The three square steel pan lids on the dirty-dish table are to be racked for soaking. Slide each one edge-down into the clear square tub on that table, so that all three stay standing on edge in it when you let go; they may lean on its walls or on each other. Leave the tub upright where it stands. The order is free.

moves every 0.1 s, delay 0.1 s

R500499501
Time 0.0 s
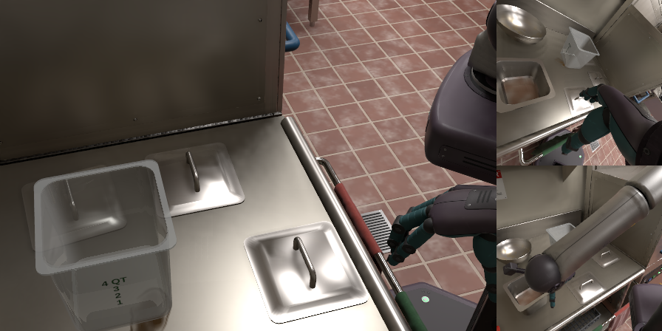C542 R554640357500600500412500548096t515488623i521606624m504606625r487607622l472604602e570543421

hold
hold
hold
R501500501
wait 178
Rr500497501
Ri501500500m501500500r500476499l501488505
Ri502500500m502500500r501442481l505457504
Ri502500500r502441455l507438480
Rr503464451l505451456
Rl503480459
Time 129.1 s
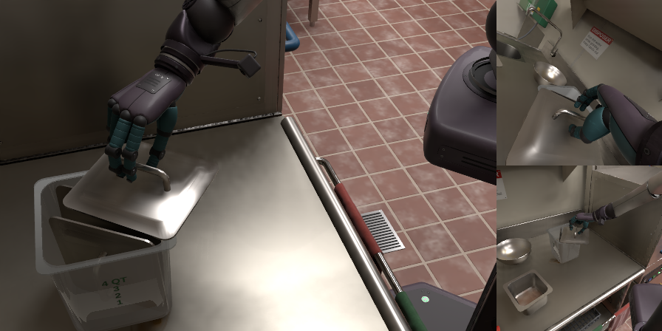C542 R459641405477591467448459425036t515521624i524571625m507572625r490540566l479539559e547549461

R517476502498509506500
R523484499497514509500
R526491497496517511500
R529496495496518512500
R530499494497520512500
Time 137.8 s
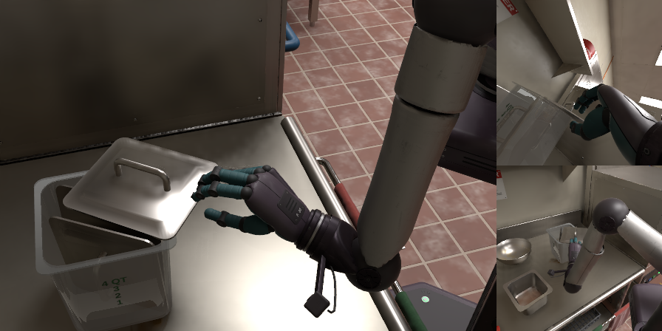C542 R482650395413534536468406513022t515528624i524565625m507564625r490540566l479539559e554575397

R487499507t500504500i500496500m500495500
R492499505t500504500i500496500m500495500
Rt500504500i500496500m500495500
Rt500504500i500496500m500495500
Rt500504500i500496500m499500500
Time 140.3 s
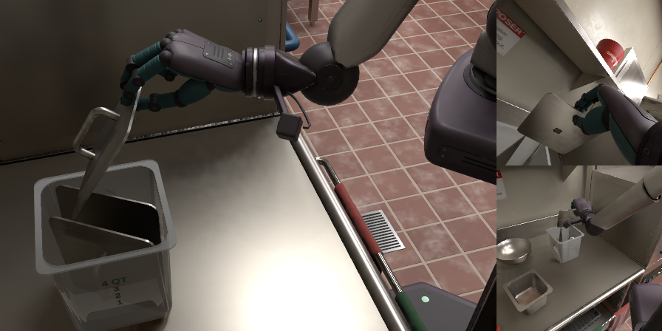C542 R462610401421561502439421497001t515541623i523557625m507557626r490542557l478542551e572537434

R490485501501478486500
R490486501501478486500
R490487500502478486500
R490490500504479486500
R491494500507479487500
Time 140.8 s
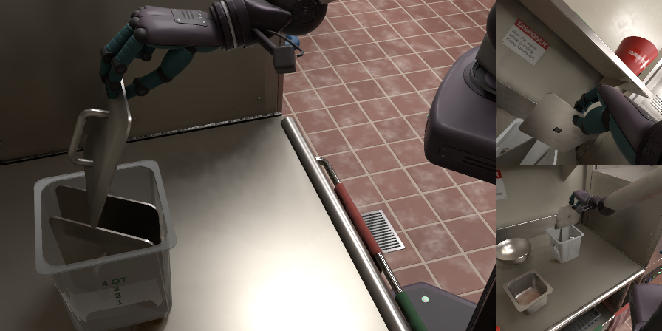C542 R458606399436575481429434477001t516541623i523557625m507557626r490542556l478542551e575533445

R491496500508481489500
R492498499508482490500
R492498499507483491500
R492495499507484492500
R491491501506484493500
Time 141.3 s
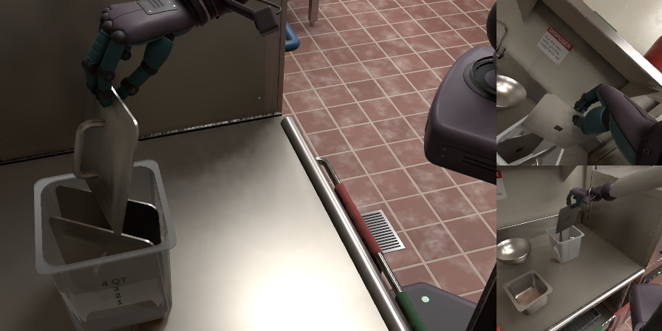C542 R455607398455586477428450452001t516541623i523557625m507556625r490542556l478542551e567536463

R490488501507483493500
R490488500507481492500
R490490498508479491500
R491493497508478490500
R491496497508478489500t501513496m498489494r500501499l500500499
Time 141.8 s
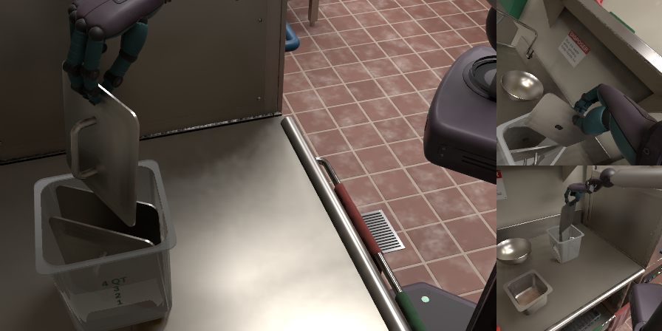C542 R451604397471593478437464431001t516541623i523556625m507556625r490542556l478542551e548556489

R492497496509478489500
R493498495508480489500
R495498495508482491500
R497498497505487493500
hold
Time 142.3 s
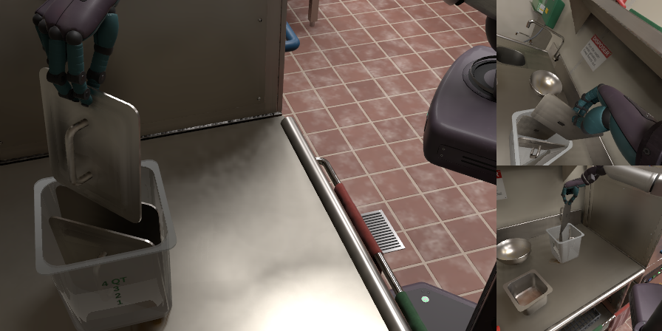C542 R448604396489598483455480413001t515539624i523556625m506555625r490543556l478542551e533572485

R501498500
hold
hold
R502499500
hold
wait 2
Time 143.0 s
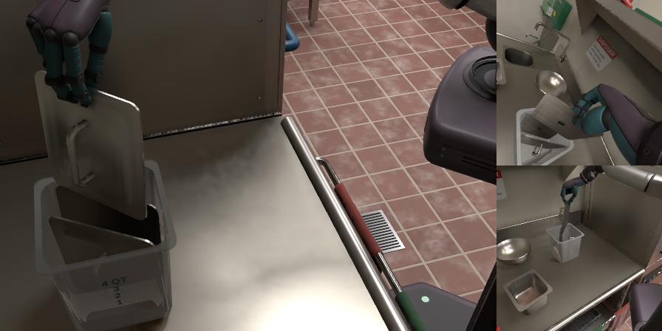C542 R448604395493598484458483411001t515539624i523556625m506555625r490543556l478542551e531574482

hold
hold
hold
hold
hold
hold
hold
hold
hold
Rt501515494m500491495
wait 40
Rt500514495i499491497m498490495
hold
hold
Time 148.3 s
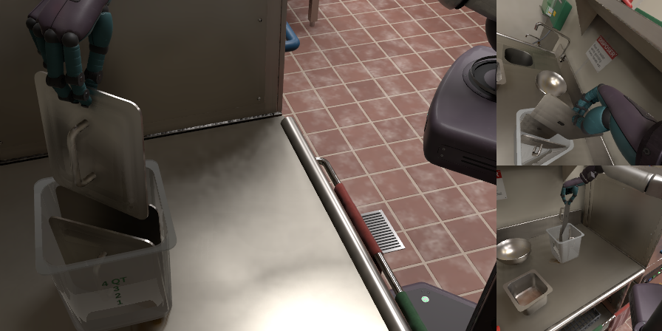C542 R448604395493598484458483411001t515539624i523556625m506555625r490543556l478542551e531574482

hold
Ri499492497m500491496
hold
hold
hold
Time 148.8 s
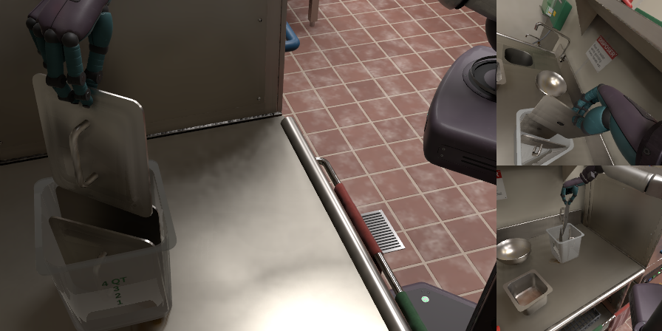C542 R448604395493598484458483411001t515539624i524555625m507555625r490543556l478542551e531574482

hold
hold
Ri498493497m498490494
hold
hold
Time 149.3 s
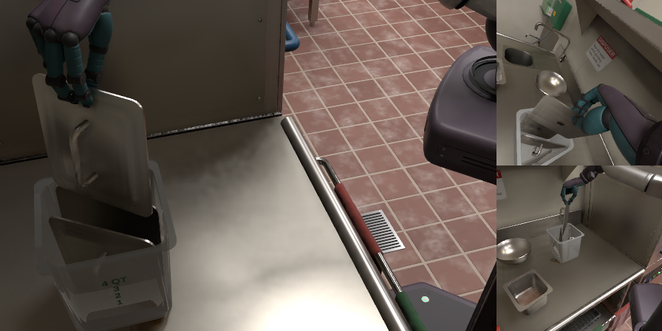C542 R448604395493598484458483411001t515539624i524555625m506555625r490543556l478542551e531574482

Rt501515494m500492495
hold
hold
hold
hold
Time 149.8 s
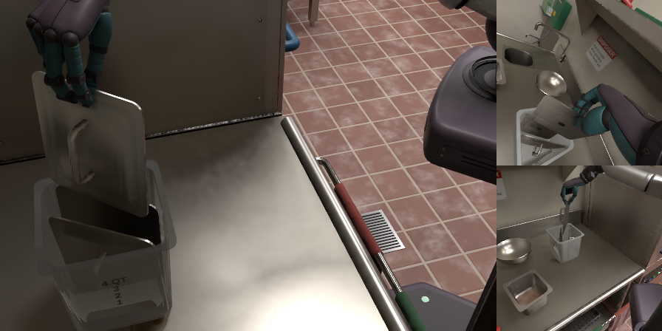C542 R448604395493598484458483411001t515539624i524555625m506555625r490543556l478542551e531574482

hold
hold
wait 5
R502500501500499500500
R501504503500496500500t502512496m500492496
R500510504500493501500t502510497i498493498m500493497
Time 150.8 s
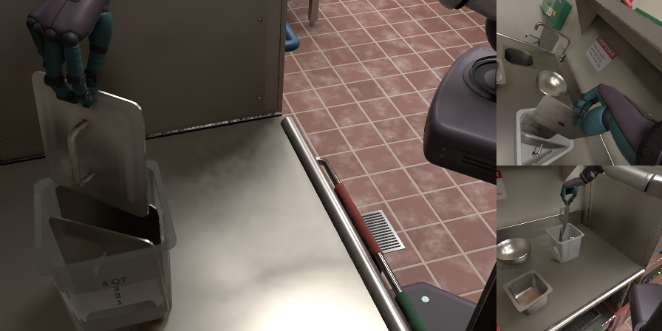C542 R448604396493598484458483411001t515539624i524555625m506555625r490543556l478542551e531574482

R499517506500491501500t501509497i498494498
R499523507500490501500t501509497m500494497
R499526508500491500500t501509497i499495498
R499527509500492500500t501508498
R498527509500494500500
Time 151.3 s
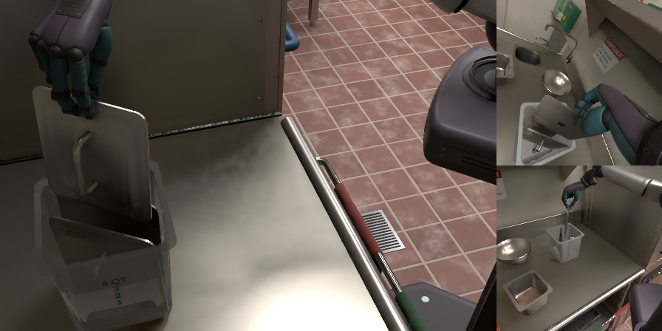C542 R447611397494598484468483407002t515538624i524555625m506555625r490543556l478542551e528579482

R498527509500495500500
R499529506501496500500i499496498m499495498
R499531503502496500500
R500534498504497499500e492517494
R500536495507498498500e492515488
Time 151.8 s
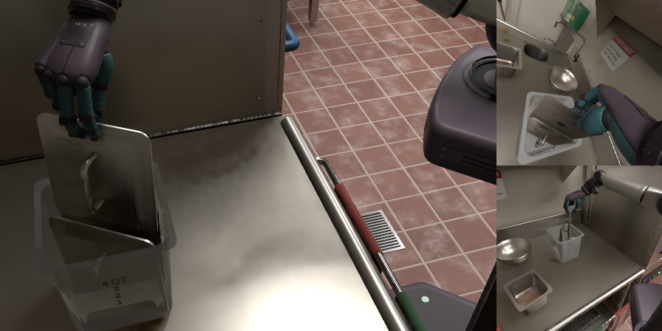C542 R446622400495599484474483405002t515538625i524555625m506555625r490543556l478542551e526586484

R501537494509499497500t501508497
R501537494510500497500
R501534495510500497500
R501532495508500498500
R501527496506500499500
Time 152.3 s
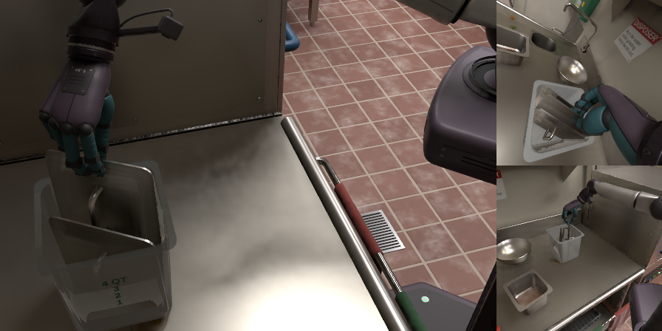C542 R446635399499600493476493403002t515538624i524555625m506555625r490543556l478542551e523590479

R502523496
R502518498
R502514498501500500500
R502509498
R502504499
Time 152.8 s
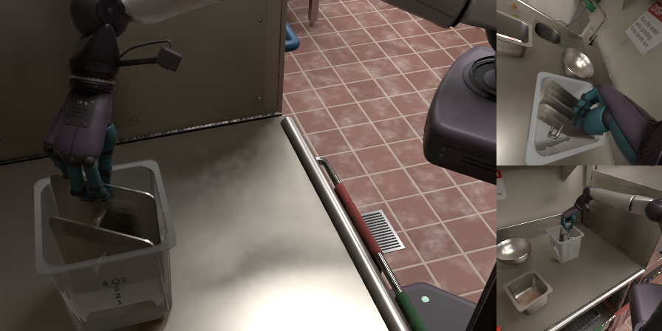C542 R446646397500600500476500403002t515538624i524555625m506555625r490543556l478542551e521593476

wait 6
R501498501
hold
hold
hold
hold
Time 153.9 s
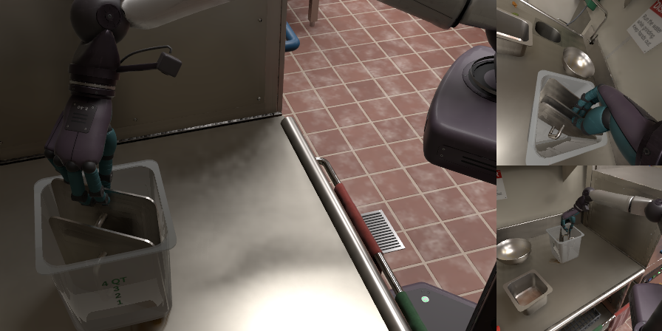C542 R446648397500600500476500403002t515538624i524555625m506555625r490543556l478542551e521593476

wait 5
Rt500505499i500498500m500498499
Rt500501500i500499500m500499500
Rt500498500i500502500m500502500
R502498501t500496500i500504500m500504500
Rt500491500i501510500m500511500r500499502l500499501
Rt500480500i500518500m500521500r500498504l500499503
R502499500t500480500i500519500m500519500l501498506
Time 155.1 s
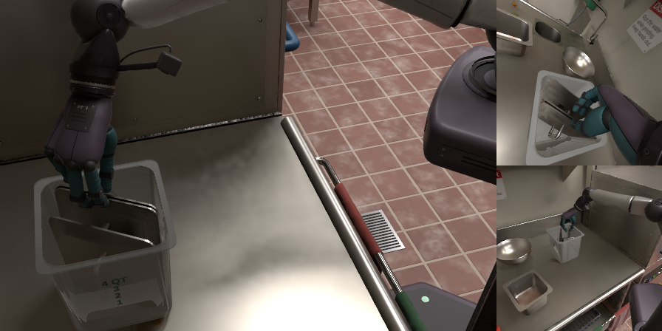C542 R446647397500600500476500403017t515530625i524563625m506563625r490542557l478541551e521593476

Ri499514501m500513500r500499506l501500504
Ri500507500l501500502
Rr500500504l500500502
hold
Rr500500502l500500502
R502497501
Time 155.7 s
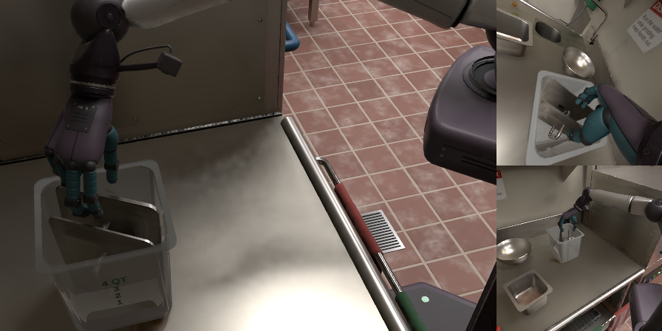C542 R446647397500600500476500403052t515513625i524580625m506580625r490541564l478540557e521593476

R502495501r500500501l501500501
R502489501
R502483502
R504476505l500499501
R510470509e506488509
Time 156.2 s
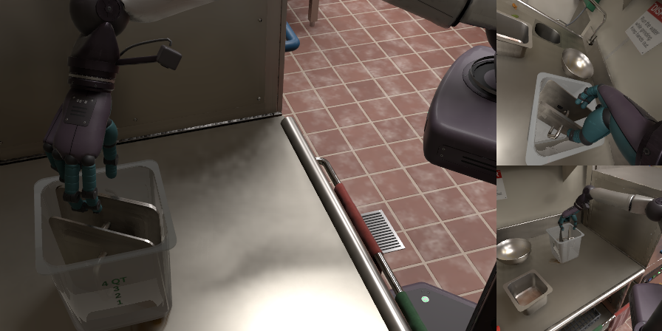C542 R446645397500600500476500403052t515513625i524580625m506580625r490541565l479540559e522592476

R519468515
R532471520
R544477524
R553481525
R558485526
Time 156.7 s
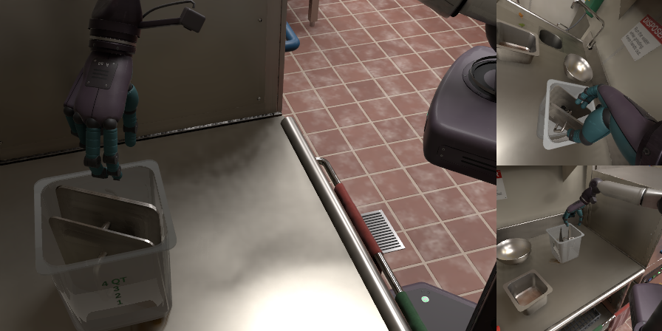C542 R453635402500600500476500403052t515513625i524580625m506580625r490541566l478539559e527584484

R561486525e537475546
R559487524
R554489522
R542491518
R527494511
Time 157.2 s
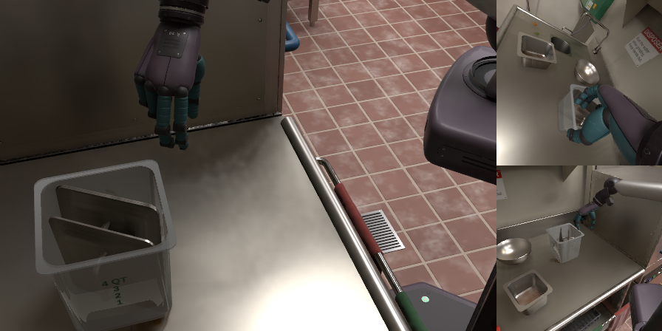C542 R475629412500600500476500403052t515513625i524580625m506580625r490541566l478539559e541574502

R514497506
hold
hold
hold
hold
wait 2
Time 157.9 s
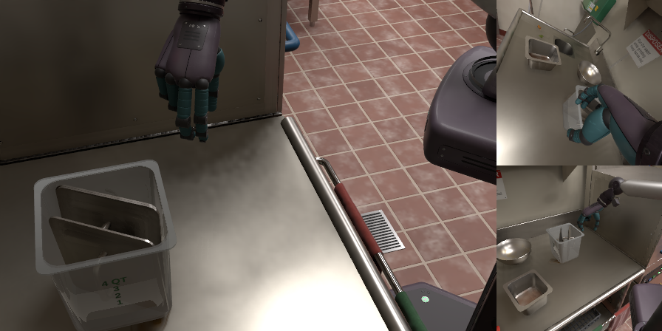C542 R481628414500600500476500403052t515513625i524580625m506580625r490541566l478539559e546572506

hold
hold
hold
hold
hold
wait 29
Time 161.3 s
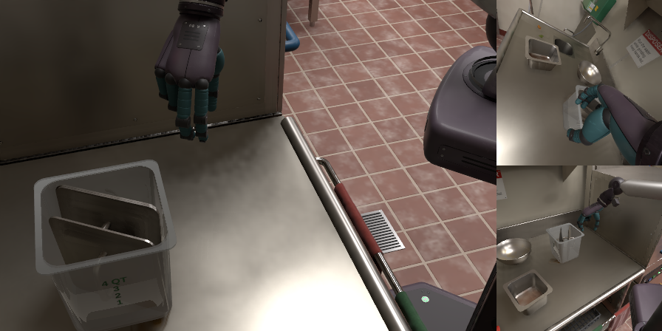C542 R481628414500600500476500403052t515513625i524580625m506580625r490541566l478539559e545572506

hold
hold
hold
hold
hold
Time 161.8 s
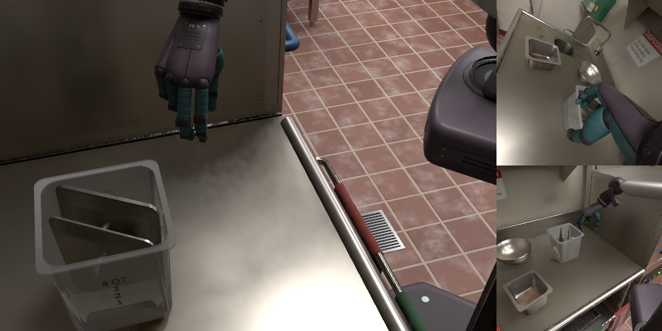C542 R481628414500600500476500403052t515513625i524580625m506580625r490541566l478539559e545572506

done
